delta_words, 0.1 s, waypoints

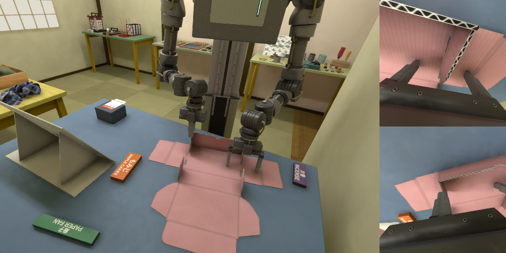R 34 498 693, -4 98 -19, 97 0 -25, 0. L 255 570 575, -6 97 -25, 97 0 -24, 110. Base. Camera 586, 3 55 83, 100 -6 0

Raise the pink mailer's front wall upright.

R left 1 down 6 near 2 tipaway 1 open 13 L right 2 down 16 away 4 tipnear 12 cw 1 tipleft 3 open 1 B500500500
